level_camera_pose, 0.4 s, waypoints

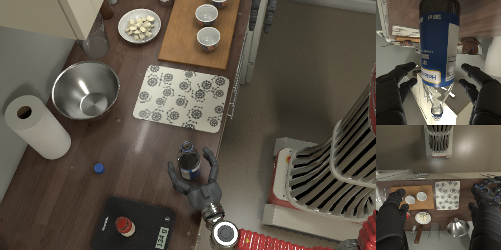R 153 731 672, 0 100 0, -25 0 -97, 126, tips 18 -74 147, 18 74 147, -18 74 147, -18 -74 147. L -47 1034 372, -38 9 92, -92 0 -38, 91, tips 18 53 146, 18 -53 146, -18 -53 146, -18 53 146. Camera 1152, -4 90 43, 100 5 0
R538683418500600500475500403126t500500500i500500500m500500500r500500500 L488759343462509592408500462091t500500500i500500500m500500500r500500500

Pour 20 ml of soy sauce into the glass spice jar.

L488759344462509592408500461076t500502500i500503500m500503500r500497500
